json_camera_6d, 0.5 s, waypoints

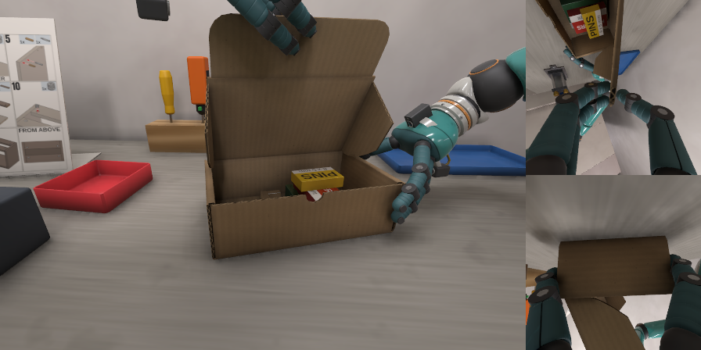R 148 11 382, -80 60 6, 22 39 -90, 126, tips 0 -82 141, 12 80 144, -12 87 138. L 31 -154 266, 71 36 60, -21 -72 67, 8, tips 0 13 145, 12 -11 147, -12 -13 146. Base. Head -16 23. Camera 206, 0 -92 -40
{"right": {"position": [0.148, 0.011, 0.382], "rotation": [0.558, 0.703, 0.440, 0.221, 0.385, -0.896], "gripper": 0.126, "thumb": [0.000, -0.082, 0.141], "index": [0.012, 0.080, 0.144], "middle": [-0.012, 0.087, 0.138]}, "left": {"position": [0.031, -0.154, 0.266], "rotation": [-0.668, 0.602, 0.437, -0.208, -0.715, 0.668], "gripper": 0.008, "thumb": [0.000, 0.013, 0.145], "index": [0.012, -0.011, 0.147], "middle": [-0.012, -0.013, 0.146]}, "base": [0.000, 0.000, 0.000], "head": [-0.278, 0.409]}

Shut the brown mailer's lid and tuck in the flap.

{"right": {"position": [0.147, 0.011, 0.381], "rotation": [0.558, 0.703, 0.440, 0.222, 0.384, -0.896], "gripper": 0.126, "thumb": [0.000, -0.073, 0.145], "index": [0.012, 0.068, 0.148], "middle": [-0.012, 0.076, 0.144]}, "left": {"position": [0.031, -0.154, 0.266], "rotation": [-0.668, 0.602, 0.437, -0.208, -0.715, 0.668], "gripper": 0.000, "thumb": [0.000, -0.004, 0.139], "index": [0.012, 0.004, 0.141], "middle": [-0.012, 0.002, 0.142]}, "base": [0.000, 0.000, 0.000], "head": [-0.279, 0.409]}
